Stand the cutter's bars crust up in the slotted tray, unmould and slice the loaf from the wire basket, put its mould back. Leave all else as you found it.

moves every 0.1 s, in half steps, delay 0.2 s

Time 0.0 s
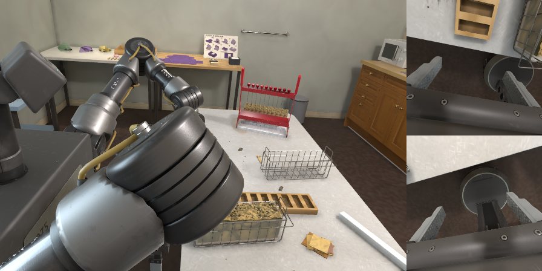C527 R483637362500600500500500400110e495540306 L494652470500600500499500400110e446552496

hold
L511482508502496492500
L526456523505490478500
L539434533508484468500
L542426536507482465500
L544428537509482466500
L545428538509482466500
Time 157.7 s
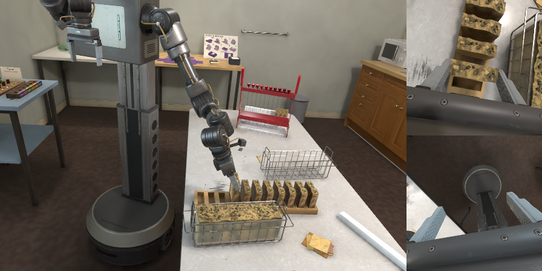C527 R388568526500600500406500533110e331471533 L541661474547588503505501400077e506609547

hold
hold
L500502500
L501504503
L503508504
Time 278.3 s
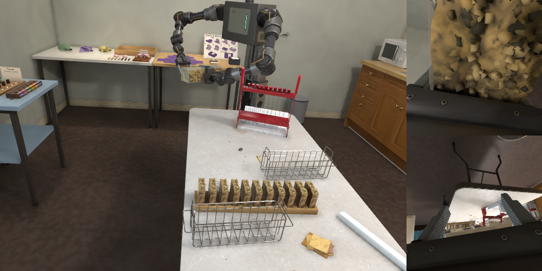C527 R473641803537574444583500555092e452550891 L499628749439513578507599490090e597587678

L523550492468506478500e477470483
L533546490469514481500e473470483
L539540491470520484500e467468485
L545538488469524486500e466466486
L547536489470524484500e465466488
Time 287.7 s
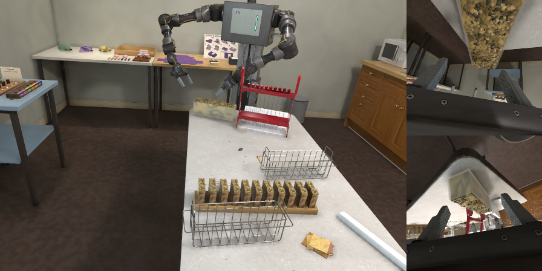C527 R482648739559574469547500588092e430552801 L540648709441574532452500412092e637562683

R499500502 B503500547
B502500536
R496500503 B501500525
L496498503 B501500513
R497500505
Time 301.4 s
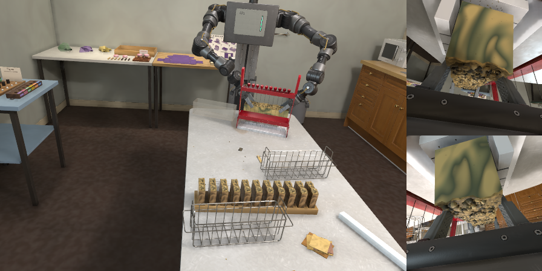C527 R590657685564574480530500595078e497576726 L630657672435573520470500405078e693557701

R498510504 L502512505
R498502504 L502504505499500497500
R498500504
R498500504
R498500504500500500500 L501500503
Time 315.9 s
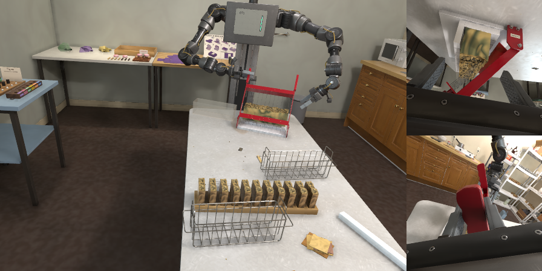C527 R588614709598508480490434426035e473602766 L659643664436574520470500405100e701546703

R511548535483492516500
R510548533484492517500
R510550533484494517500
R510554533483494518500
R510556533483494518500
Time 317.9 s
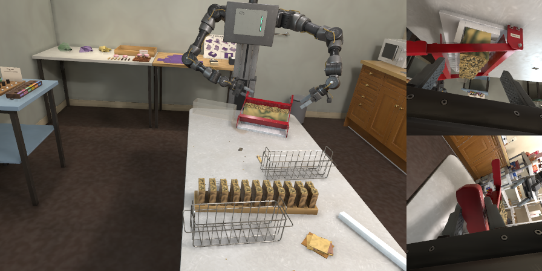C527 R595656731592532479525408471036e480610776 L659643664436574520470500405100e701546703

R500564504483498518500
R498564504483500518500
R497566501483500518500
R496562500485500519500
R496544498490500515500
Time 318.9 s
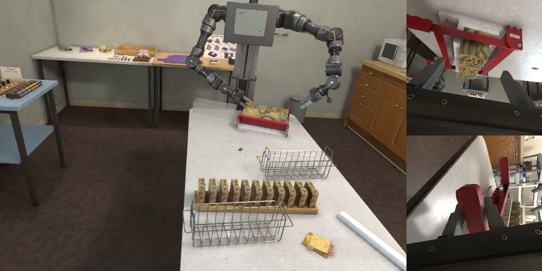C527 R595674733587542474539409486035e486613778 L659643664436574520470500405100e701546703

R497504496497500501500
R497508496496500503500
R497508496496500503500
R497508496496500503500
R497512496494500503500
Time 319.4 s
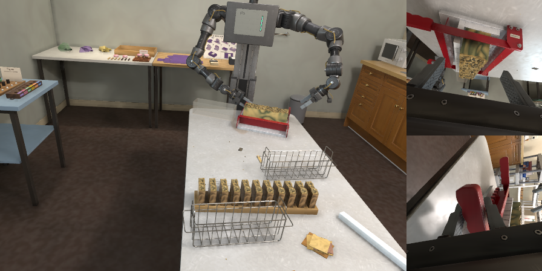C527 R595675733587542473540409488035e487614778 L659643664436574520470500405100e701546703

R500500500500500500500
R499500497499500502500
hold
hold
hold
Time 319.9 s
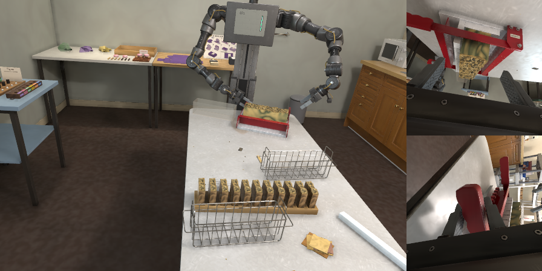C527 R595675733587542473540409488035e487614779 L659643664436574520470500405100e701546703

hold
R499492497
R499480497503500499500
R500454496512500495500
R500430496518502487500
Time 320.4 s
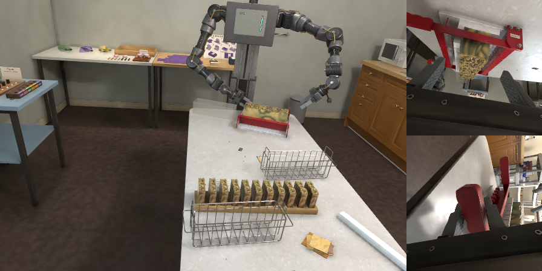C527 R595674733587542473540409487035e486613778 L659643664436574520470500405100e701546703

R500416491521502482500
R499414488520502479500
R500412484523502478500
R499416481521502477500
R499416477521504477500
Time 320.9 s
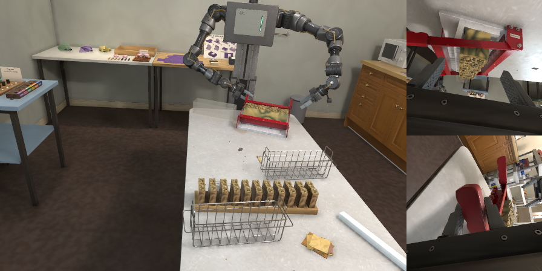C527 R594655731591536480528410466036e480610776 L659643664436574520470500405100e701546703

R496418473520504479500
R496418469522504480500
R497418464523506478500
R496420461523506478500
R495424459522506480500
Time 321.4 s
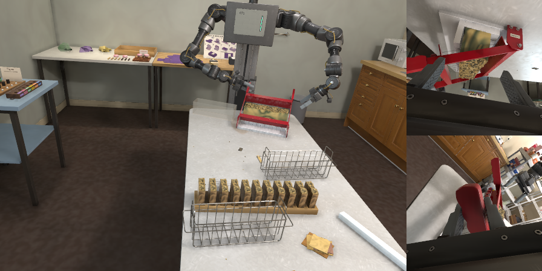C527 R592638725595527484515415449036e475606771 L659643664436574520470500405100e701546703

R495426454522506480500
R494428452522508480500
R494430449524508481500
R493432446523508483500
R490436442523508483500
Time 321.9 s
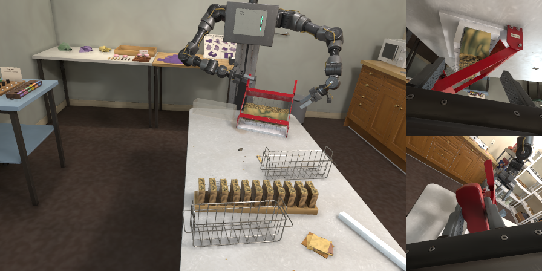C527 R589620714597515483499429430035e473602767 L659643664436574520470500405100e701546703

R489438440523508483500
R488442439522508485500e501484473
R487444436522510485500e502484471
R484444428525510484500e506486472
R481446422527510483500
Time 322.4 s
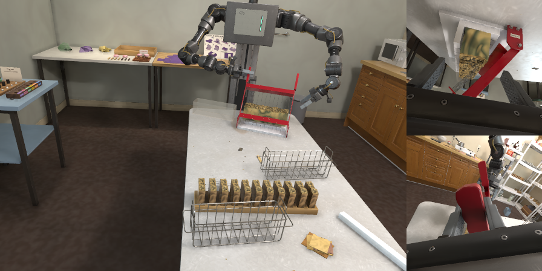C527 R585608701597508479487445418034e473599761 L659643664436574520470500405100e701546703

R479450416527512483500
R478454415526512485500
R478460415528512486500
R475466412528512486500
R475472412527512487500
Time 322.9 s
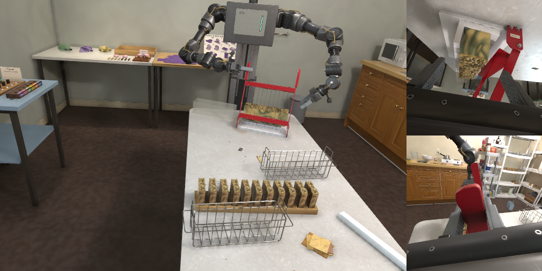C527 R579598681596502471472471408033e476596753 L659643664436574520470500405100e701546703

R474474409527516487500
R474480409528520490500
R472486408528522490500
R472492408528522490500
R472496412527520492500
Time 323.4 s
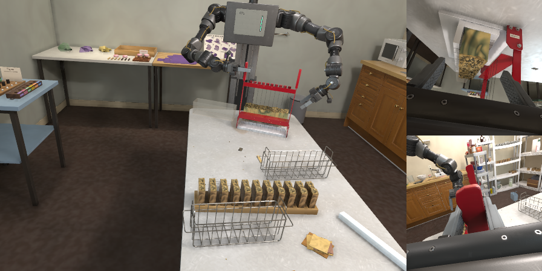C527 R572594656593501462462504407034e482590743 L659643664436574520470500405100e701546703

R476500426523518494500
R480500439518514496500
R486498458513510498500
R491496475507508499500
R495492488
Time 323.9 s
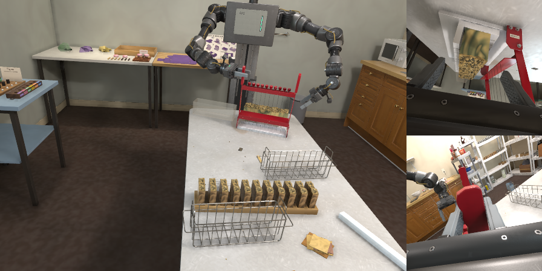C527 R567596641590504456456522413035e488584734 L659643664436574520470500405100e701546703

hold
hold
R500492504500500500500
hold
hold
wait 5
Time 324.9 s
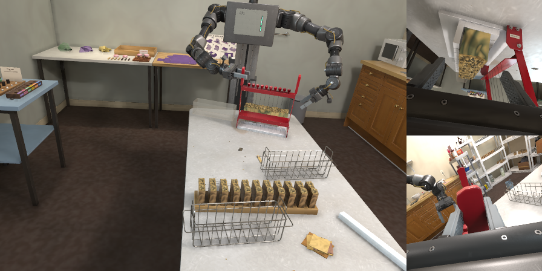C527 R567596640589505455455524414035e489584734 L659643664436574520470500405100e701546703

hold
R501498503500500500515
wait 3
R498508504
hold
R492504502500502500520
R461498518499506502500
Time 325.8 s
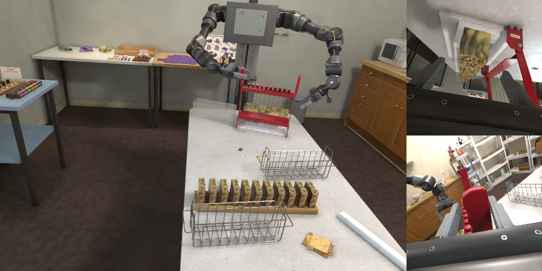C527 R567596640589505455456524414050e489583733 L659643664436574520470500405100e701546703

R425494534
R400492546
R405492546501500498500
R437498532
hold
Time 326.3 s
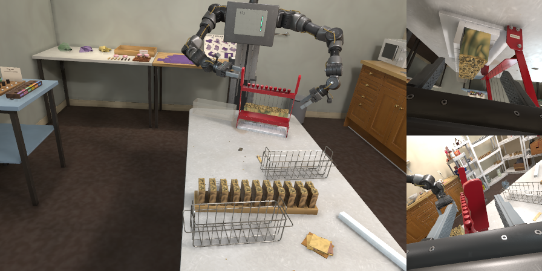C527 R552595647588505453453523415070e475586744 L659643664436574520470500405100e701546703

hold
R505498498
hold
R492500511 L494498511501494494510
R481504531 L487498529503482486500
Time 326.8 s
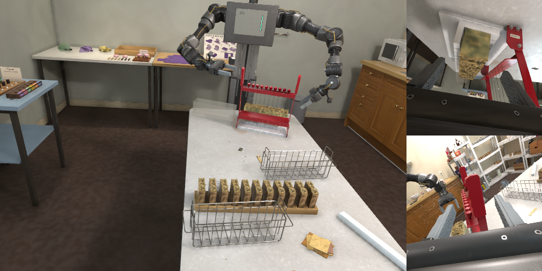C527 R547595650588505453453524415070e473586746 L659643664436574520470500405100e701546703

R474508548 L482498542504472480500
R472508556 L482496550505468478500
R474506556 L482496550505468478500
R474508552 L482498547506470476500
R472510551 L482500547506470476500
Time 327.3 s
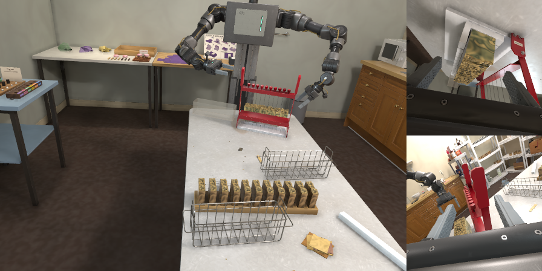C527 R542596659588505452453524415070e466590756 L656643672444582511490506401110e712541711

R472510551 L482498547506470476500
R472508553 L482498550506468476500
R474508552 L482498550506470476500
R473508554 L484498551506470476500
R473508554 L482498550506470476500
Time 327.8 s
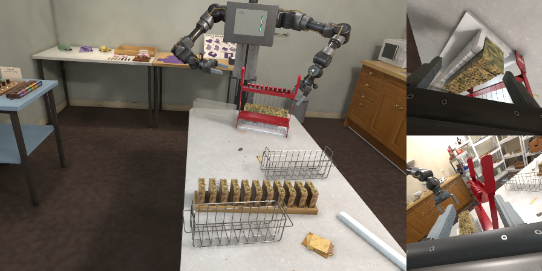C527 R535598672588505452453524415070e459592769 L651643684461592502519510402110e715539714

R472508551 L482498550506468476500
R472508551 L482498550504468475500
R472508551 L482496550504470475500
R473508554 L481496551506470476500e446498453
R473510554 L483498552506470476500e433500448
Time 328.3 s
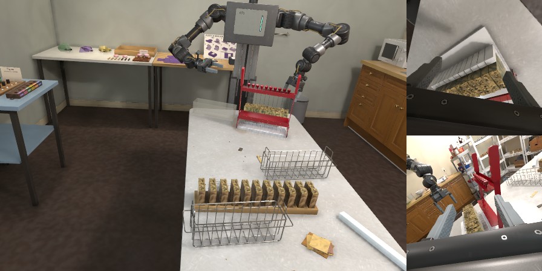C527 R527601687588505452453524415070e452592783 L647642698483599498549507413110e709540708

R472508551 L483498552506468476500e425502446
R478508540 L487498541505474482500
R490504522 L493498521503488490500
R499500506
hold
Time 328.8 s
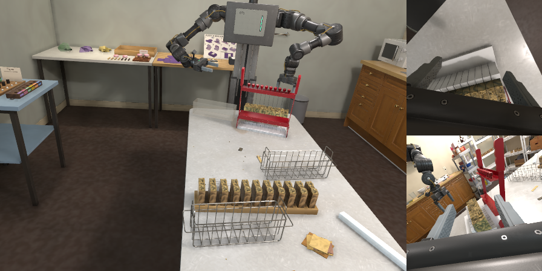C527 R522603698588505453453524415070e448589794 L643641709499600500567501426110e695540698

hold
hold
hold
hold
hold
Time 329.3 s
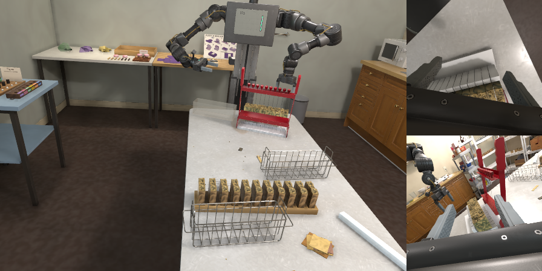C527 R522603698588505453453524415070e448589794 L643642709500600500567500426110e695540698

R502500501
hold
hold
hold
B500500498
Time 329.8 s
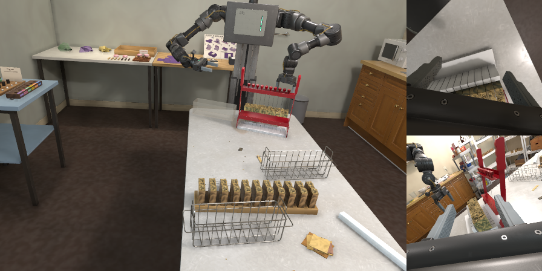C527 R522603698588505453453524415070e448589794 L643642709500600500567501426110e695540698

B500500491
B500500482
B500500471
R496500503 B500500462
L496498500 B500500453
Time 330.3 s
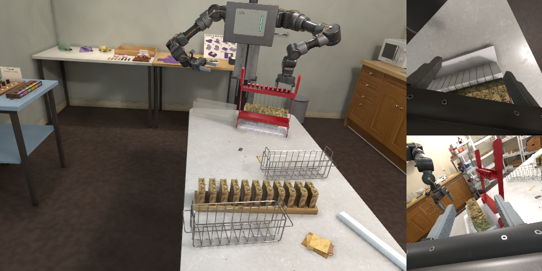C527 R517603701586505449449524417070e447589800 L639642706500600500563501423110e689540693

B500500445
L498500499 B500500438
R499500502 B500500431
B500500426
B500500421
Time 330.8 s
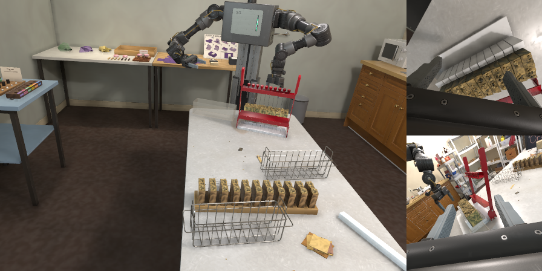C527 R496603718574505432433524429070e448589829 L616642698500600501546501411110e663540675

B500500418
R499500502 B500500416
B500500415
L500500500 B500500414
B500500416
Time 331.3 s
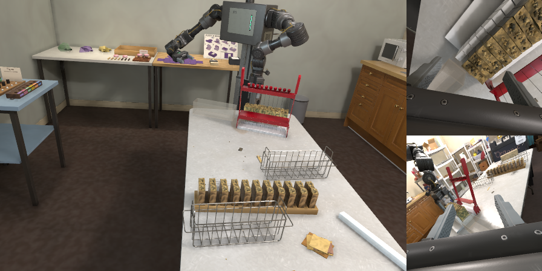C527 R473603748551505414416524452070e460589869 L582642694500600501519501402110e621540658

B500500419
B500500424
B500500427
B500500435
R501500498 B500500442
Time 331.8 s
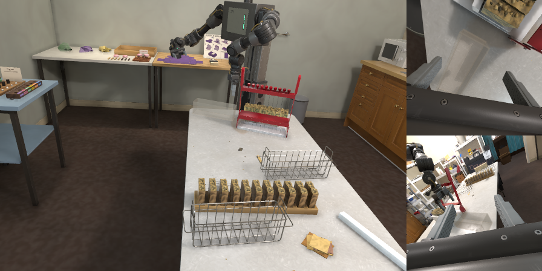C527 R461603783524505403405524478070e483589903 L550642700500600500490501401110e576540655

B500500449
L503498499 B500500458
R501498498 B500500466
R501498498 B500500477
B500500486
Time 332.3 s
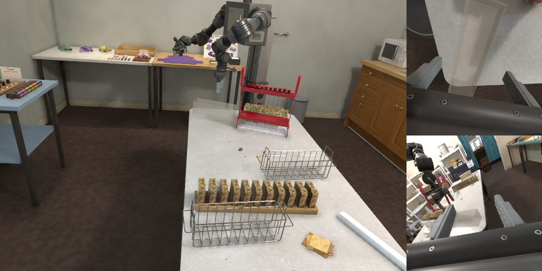C527 R458603805507505400403524495070e500589919 L532641708500600500473500404110e550540659

R500500496 L502502496
hold
L501500498
hold
hold
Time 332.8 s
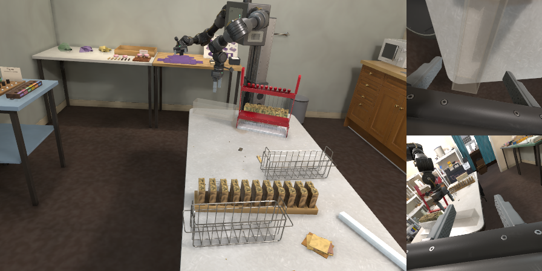C527 R458603808504505400403524497070e503590921 L529642709500600500470501405110e546540660

hold
L499540502
L497580501500500500492
L499604502
L497594501
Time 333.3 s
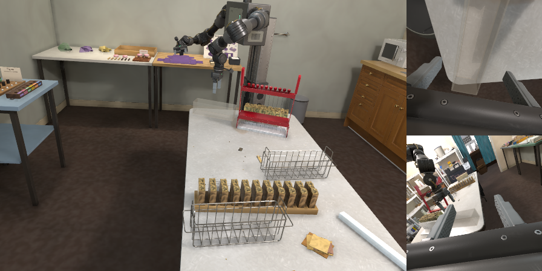C527 R458603808504505400403524497070e503590921 L529649710501600500470501405110e546546661

L501578503
L502558501499500502500e498534512
L500532500e498518508
hold
hold
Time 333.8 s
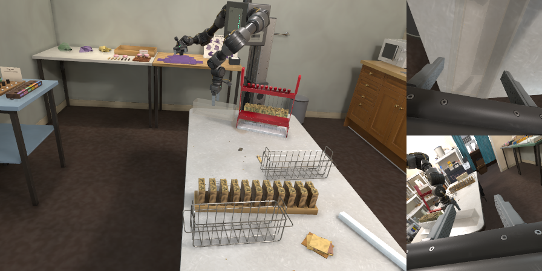C527 R458603808504505400403524497070e503589921 L529667710500600500470500405102e546557665

hold
L502500501500500500476
hold
hold
hold
hold
